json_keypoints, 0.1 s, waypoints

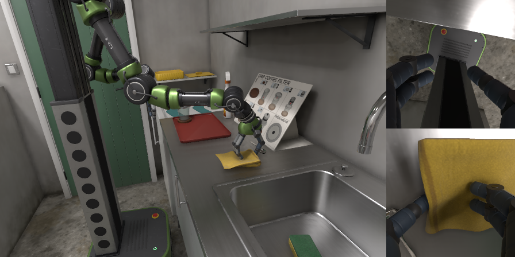R 601 -373 26, -5 0 -100, -100 -5 5, 45, tips 0 -32 146, 12 31 147, -12 30 147. L 233 99 83, 0 0 -100, 17 -98 0, 40, tips 0 29 145, 12 -28 146, -12 -28 147. Base. Camera 295 -1123 453, 12 92 -36, 99 -15 -6
{"right": {"points": [607.1, -372.6, 146.0, 633.7, -371.5, 24.5, 568.6, -374.6, 27.8], "thumb": [0.0, -31.6, 145.7], "index": [11.5, 31.1, 146.9], "middle": [-11.5, 30.4, 146.9]}, "left": {"points": [233.1, 98.4, 202.6, 238.4, 69.2, 82.5, 227.9, 128.4, 82.7], "thumb": [0.0, 29.1, 145.1], "index": [11.5, -28.3, 146.3], "middle": [-11.5, -28.0, 146.8]}, "base": [0.0, 0.0, 0.000]}

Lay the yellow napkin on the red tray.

{"right": {"points": [609.1, -371.8, 146.0, 638.5, -370.9, 23.8, 563.9, -374.5, 28.7], "thumb": [0.0, -36.6, 144.9], "index": [11.5, 35.4, 146.6], "middle": [-11.5, 35.6, 146.2]}, "left": {"points": [232.8, 98.4, 202.6, 238.0, 69.6, 82.6, 227.7, 128.0, 82.7], "index": [11.5, -28.4, 146.3], "middle": [-11.5, -28.4, 146.7]}, "base": [-0.1, 0.2, 0.000]}
